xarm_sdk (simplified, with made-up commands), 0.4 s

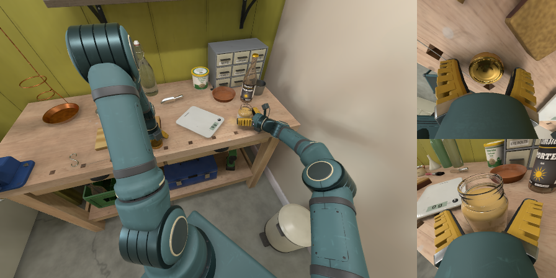R 700 283 52, 17 97 -17, 98 -17 0, 87. L 309 540 12, 0 0 -100, 100 -7 0, 75. Camera 72 47 616, 52 39 -76, 60 -80 0
right.set_servo_cartesian([700.2, 282.5, 51.7, -179.9, -80.0, 79.9])
right.set_gripper_position(848)
left.set_servo_cartesian([308.7, 540.3, 12.3, 179.9, 0.0, 86.3])
left.set_gripper_position(735)

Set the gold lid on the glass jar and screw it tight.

right.set_servo_cartesian([700.2, 282.8, 51.4, -179.9, -80.0, 79.9])
right.set_gripper_position(458)
left.set_servo_cartesian([308.6, 540.7, 12.2, 179.9, 0.0, 86.3])
left.set_gripper_position(345)
